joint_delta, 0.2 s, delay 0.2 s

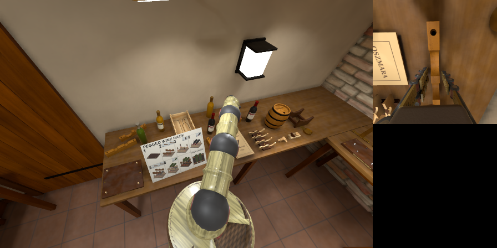R joints 68 76 12 35 -12 50 -120, 304 -807 859, -11 -17 -98, 86 -51 0, 38. Torso joints 379. Base. Camera 27 120 1868, 42 -49 -76, -76 -65 0

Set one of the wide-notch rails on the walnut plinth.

R500506500496500496501462
